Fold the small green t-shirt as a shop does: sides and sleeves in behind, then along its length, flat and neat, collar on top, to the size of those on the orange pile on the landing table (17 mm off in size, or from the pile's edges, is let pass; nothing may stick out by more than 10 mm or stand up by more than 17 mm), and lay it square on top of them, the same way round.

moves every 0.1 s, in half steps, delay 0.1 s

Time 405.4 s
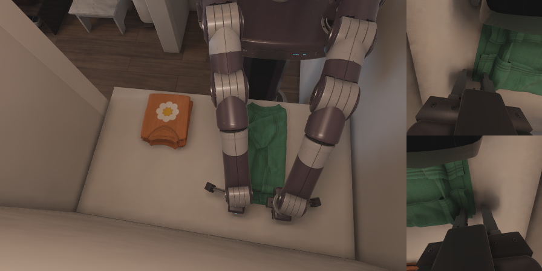C570 R511730268501600505487505401035e505638324 L543730264500600505513495599034e564635315

R501510508 L502508507
R501510508500500500496 L502506507500500500496
R501508508500500500496
R499508507500500500496 L501508506500500500496
R499508507500500500496 L501508508
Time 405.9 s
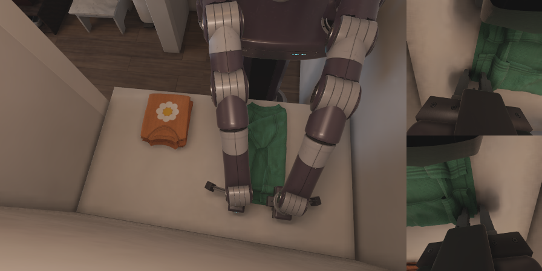C570 R511730269501600505487505401026e505636325 L544730265500600505513495599026e564634315

R501508506500500500496 L502508507498500499496
R501508506 L502508507
R499508507499500502496 L501508506501500498496
R501508508 L502506507
R501508508500500500496 L502508507500500500496
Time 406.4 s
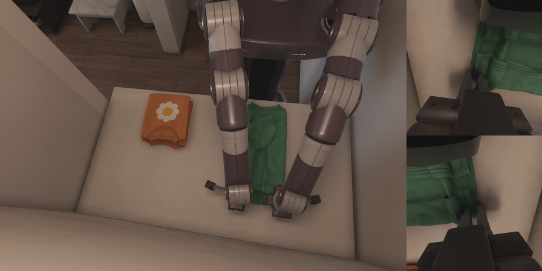C570 R511730270501600505488505401016e506635325 L544730266500600505513495599014e564632315

L501508508
R499510507500500500497 L502506507500500500497
R501508508 L502506507
R501508508502500501497 L501508506500500500497
hold
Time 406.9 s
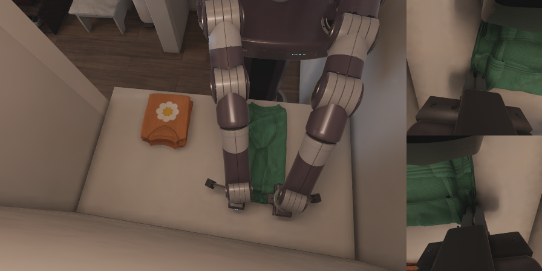C570 R511730271501600505488505401009e506634325 L544730267500600505513495599006e564631315

R499508507500500500497
hold
hold
R499510504 L501508506501500498506
hold
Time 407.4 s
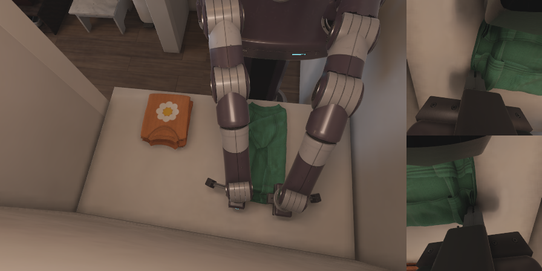C570 R512730272501600505488505401003e506633325 L544730267500600505513495599003e564630315

R499508504502500501506
hold
hold
R499510504
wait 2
R499504502499502502500 L502500501497500500500
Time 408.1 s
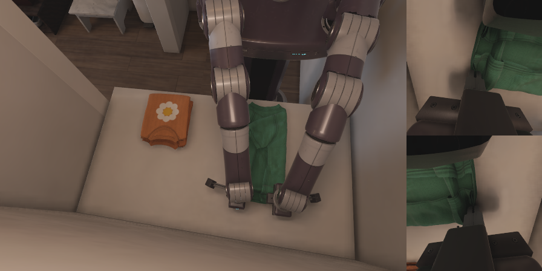C570 R512730271501600505488505401003e506633325 L544730267500600506513494599004e564631315

R498496499496502502500 L501494498494500501500
R498490496493500502500 L501488496493500499500
R498482496492500501500 L499480494493500499500
R499478494492500501500 L499476494492500501500
R499474494492500501500 L499474494489502501500
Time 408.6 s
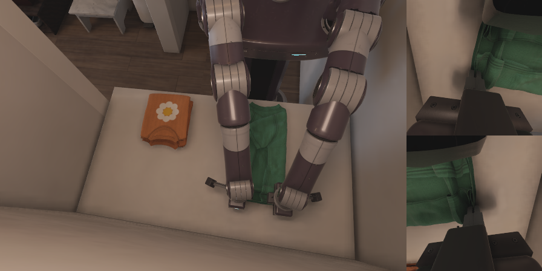C570 R511728270500600501487501401003e506629326 L544727266500600501512499599003e564626315

R499472494492500501500 L501472496490502500500
R500472497492500501500 L500470497492500501500
R500470497492500501500 L498470499492500501500
R500468500492500501500 L498468499492500501500
R500466500492500501500 L500468500492500501500
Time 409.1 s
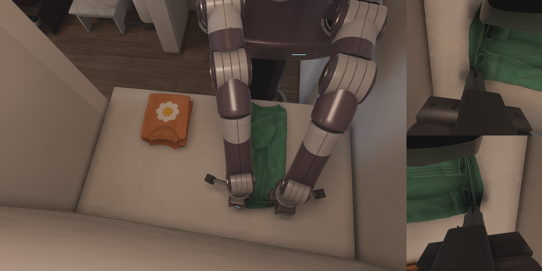C570 R511720269499600493487493401003e506620328 L544719265499600492513508599003e564616317

R500468503493500502500 L500468503492500501500
R500470503493500502500 L500468503494500501500
R500470503 L500470503494500501500
R502470507497500500500 L501472508
R501472511497500500500 L501472511497500500500
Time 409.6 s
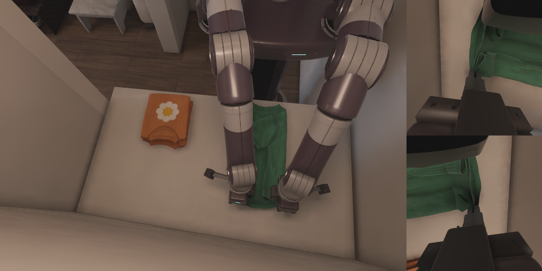C570 R511711269498599486487486402003e506611331 L544711265498599486513514598003e564606319

R503476515497500500500 L501474514
R502478517 L502478517
R502480517 L502480517498500499500
R502482517497500500500 L503482515497500500500
R503484515 L503484515
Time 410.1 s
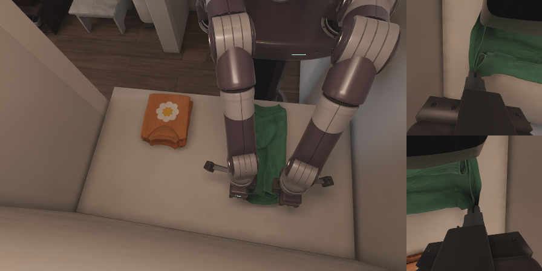C570 R511704272498599484487484402003e506603334 L544704268498599484513516598003e565598323

R503488513 L501488514
R502494507 L501492508
hold
hold
hold
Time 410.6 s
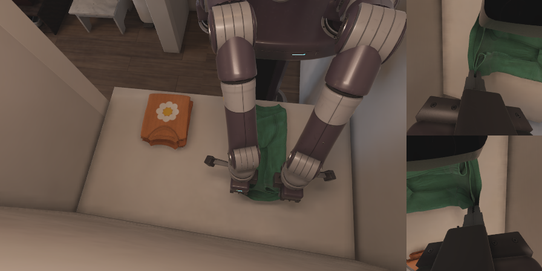C570 R512702274498599483488483402003e507600336 L545701271498599483513517598003e565595325

R500498503
R501494506 L501494506
R500488510 L501488508
R501484511 L501484511
R501484514 L503484515
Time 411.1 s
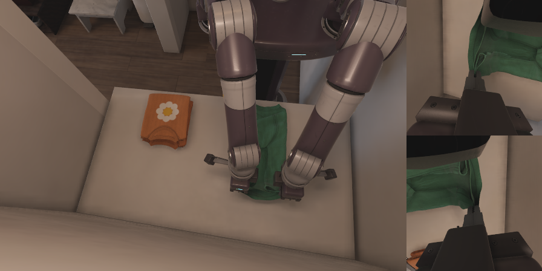C570 R512700276498599483488483402003e507598337 L545699271498599483513517598003e565593325

R503482515 L503484515
R502482517503500500500 L502484517
R503482518 L502480517503500500500
R503480518 L502480520
R504480521 L504480521
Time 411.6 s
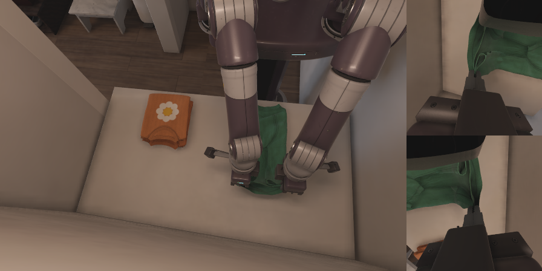C570 R513695279498599484488484402003e507593340 L545694275498599484513516598003e566588328

R502480523503500500500 L504482524
R503482525 L503482525
R505482525 L503484525503498500500
R506482528503500500500 L504484527
R504484529 L504484529503500500500
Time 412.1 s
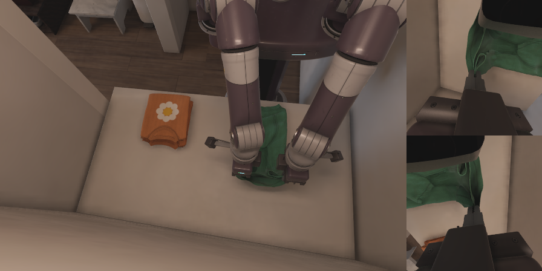C570 R514689286498599486487486402003e507586346 L546688282498599485512515598003e567581333

R503486531504500498500 L505486532506500499500
R505486532506500499500 L505486532506500499500
R506484533506502499500 L505486535506500499500
R506486536506500499500 L505486538506500499500
R507488539506500499500 L505486538506500499500
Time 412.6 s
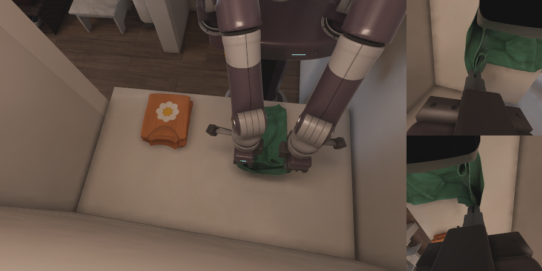C570 R515685293499599489487489401003e507582350 L547685290499599489512511599003e568577337

R505490541506500499500 L507490539506500499500
R507492542506500499500 L505494541506500499500
R507496542506500499500 L505496541506500499500
R507498542506500499500 L505500541506500499500
R507502542 L505504541
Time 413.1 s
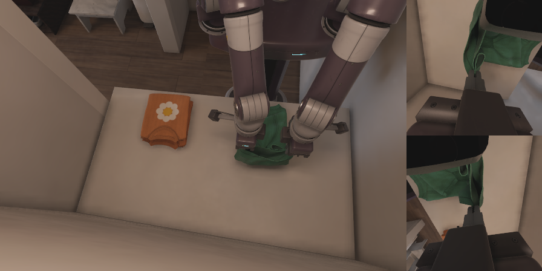C570 R517683305499600494487494401003e507577357 L549682301499600494512506599003e569572343

R507506542504500498500 L507506542503500500500
R507506542504500498500 L507506545504500498500
R507506542503500500500 L506506543
R507508542504500501500 L505510541504500501500
R507512542506500499500 L505510541504500501500
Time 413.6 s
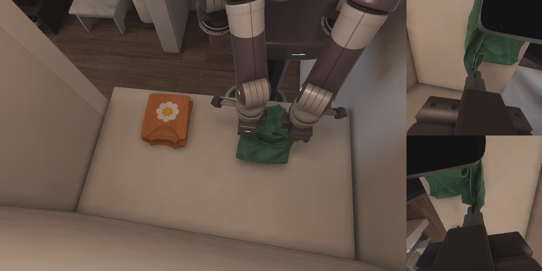C570 R518684316499600497487497401003e508574362 L551684312500600497512503599003e570569347

R508512540 L505512541506500499500
R507512539503500500500 L505512541
R505514538 L505514538
R505518538 L506518536
R506520536 L506522536
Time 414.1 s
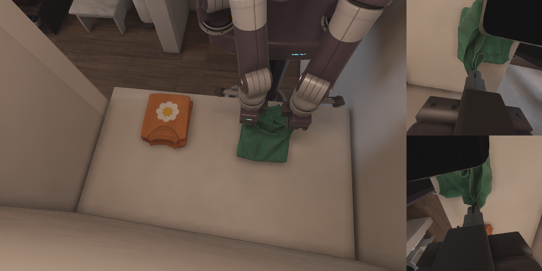C570 R520687325500600499487499401003e509574365 L552687321500600499512501599003e569568349

R506524536 L505524535
R506526533 L503526534
R505526532 L503528534
R506526531 L505528532
R505528532 L506528531
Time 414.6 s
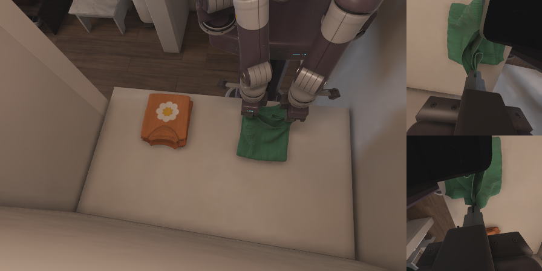C570 R521694335499600499487499401003e511575366 L554694331500600499512501599003e566571349

R504528529 L504526527
R504526527 L504526527
R505526525 L504526527
R505528525 L504528527
R505526522 L504528524
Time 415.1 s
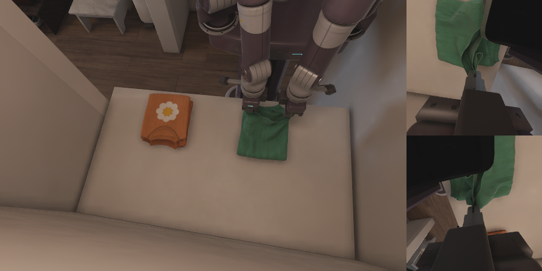C570 R523700342499600500487499401003e513578366 L555700337500600499512501599003e563574347

R505526522 L504528521
R504526521 L504526521
R504526521 L505526519
R503526518 L505526519
R502524517 L502524517
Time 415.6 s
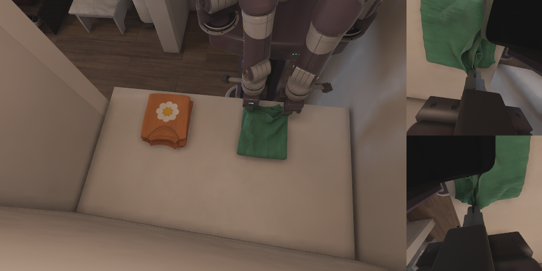C570 R524707347499600499487499401003e516582364 L556707343500600499512501599003e559580346

R503522515 L501522514
R503522515 L501522514
R503522513 L501522514
R501522511 L501520511
R502520510 L502518510
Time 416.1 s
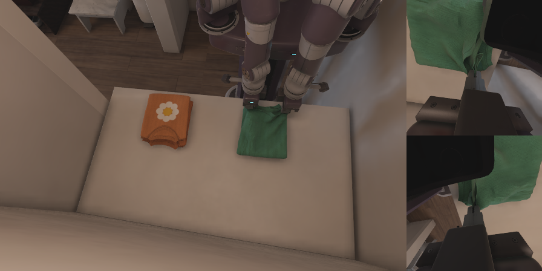C570 R524713351499600500487499401003e518587363 L556713346500600499512501599003e555586345

R501518511 L502518510
R501516508 L501516508
R501510506 Le547506554
Le551500555
L502502501e584506597
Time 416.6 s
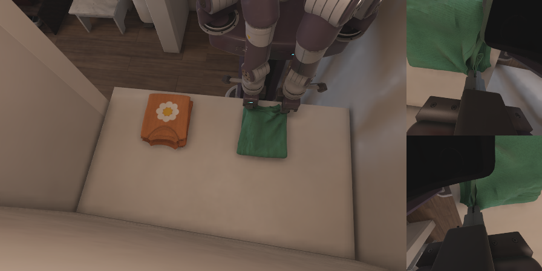C570 R524716353499600499487499401003e519590364 L557716348500600499512501599003e553590344

Le584506597
Le582506598
Le582506598
Le582506598
Le582506598
Le582506598
R500502500 Le582506598
Le582506598
R500502500 Le582506598
R500502500 Le582506598
Le582506598
Le582506598
Le582506598
Le582506598
Le582506598
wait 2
R500504503 L500504503
R499508504501500498500 L499506504
R501510506 L499508507
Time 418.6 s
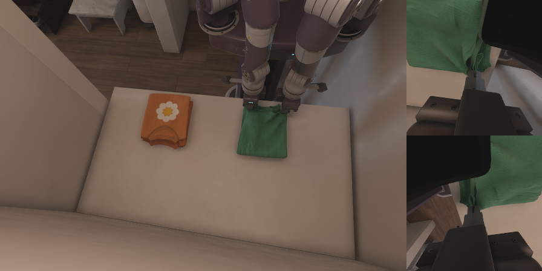C570 R524717353500600499487499401003e519591363 L557716348500600499512501599003e553590344

R501510506 L502510507502500501500
R501510508 L502510507
R501512508 L499512507
R501512506 L499512507
R501512506 L501512506
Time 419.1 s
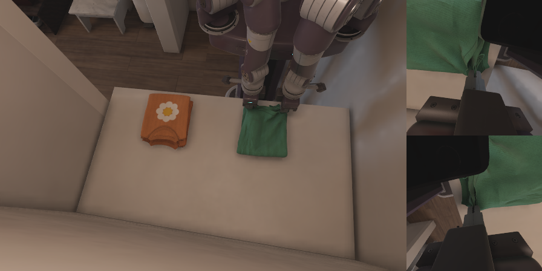C570 R524719354500600500487500401003e521593361 L557719350500600500512500599003e551593343

R502514504 L501512506
R501514506 L501514506
R499512504 L500514503
R500512503 L500512503
R500510503 L500510503
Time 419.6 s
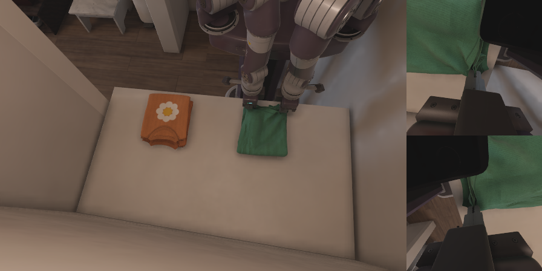C570 R525722355500600500487500401003e521595362 L557722351500600500512500599003e550596342

R500508503 L502508501
R500506500
hold
hold
hold
R500500503500498500510 L500502503500502500510
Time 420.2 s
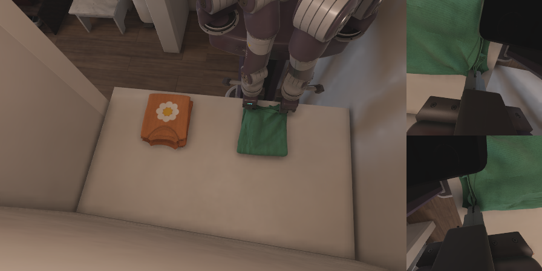C570 R525723355500600500487500401003e521597362 L557723351500600500512500599003e550597342

R501502506500498500511 L501502506
R501502508e501500506 L499502507
R501502508500500500506e498500509 L501502508501500498506
R501500508e499500507 L502500507
R499500507e501498506 L502498507
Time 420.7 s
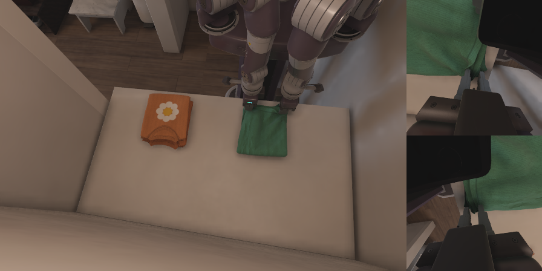C570 R525723356500600500488500401020e521597363 L557723352500600500513500599019e549598343

R501498506e500498503 L501498506
R502496504e499496504 L499498504
R502492504 L499494504
R500488503500500500503 L502488504500500500503
R500482503 L502480504
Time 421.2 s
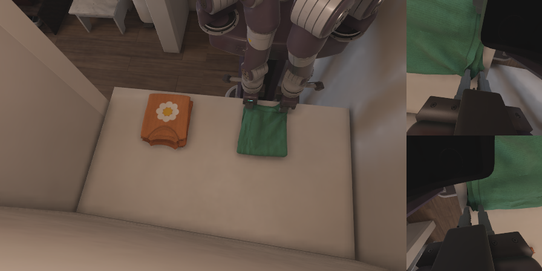C570 R525722358500600500488500401020e521596364 L557722354500600500513500599019e549596344

R499476504 L500474503
R500468500 L500468497
R499464492 L499464492
R497464482 L498464483
R496468473 L496466473
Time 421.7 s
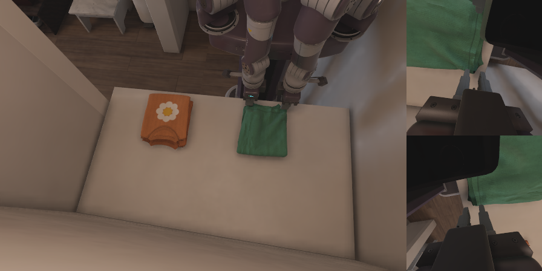C570 R525714357500600500488500401023e520588366 L557714353500600500513500599022e552588347

R496472463 L495472462
R496478458 L496478458
R495484459 L496484458
R494490467 L495488465
R497496482 L498494480
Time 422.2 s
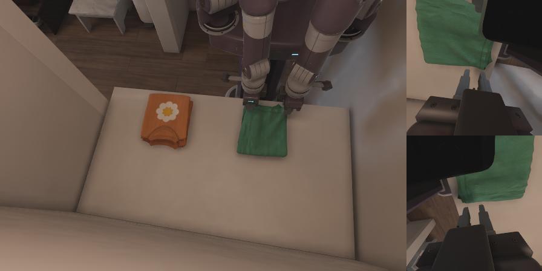C570 R524707348500600500488500401023e516582364 L556706344500600501513499599022e559580347

R499500494 L499500494
Re537480414
Re537480414
hold
hold
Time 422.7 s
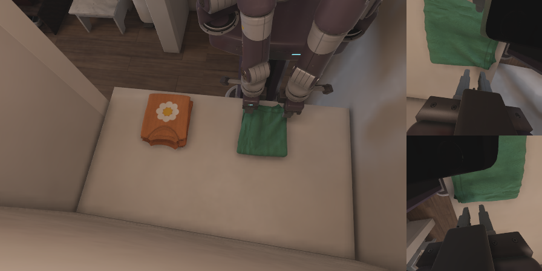C570 R523706345500600500488500401023e515582364 L556705341500600500513499599022e560579346

R498502490 L499502492
R495502481e495502496 L500502482e498500483
R493502474 L499504473
R494504469500500500497 L498506470500500500497
R494506467 L499506466
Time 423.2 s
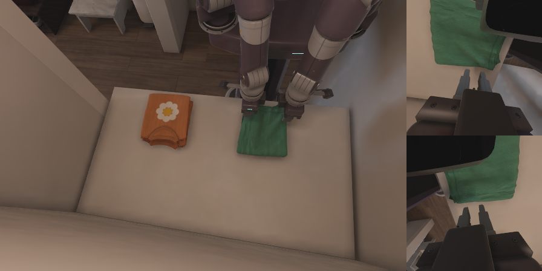C570 R522706341500600500488500401023e514583362 L555706337500600501513499599022e560580344

R492508465 L498506462
R490510461 L499508460499498502500
R490510458 L500512462
R492512460499502502500 L500512462
R492514460499502502497 L499514460
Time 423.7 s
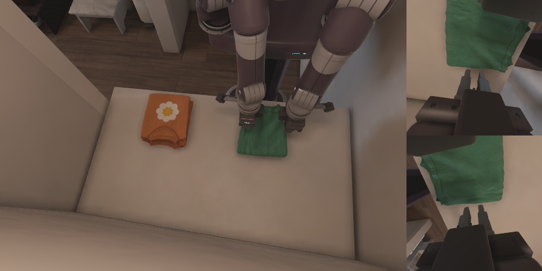C570 R520708330500600501488501401020e512586356 L555708326500600500513500599019e563582339

R490516458 L499516458
R490518456 L500518456
R490522456 L501522457
R490526458 L501526457
R493530468 L501530464
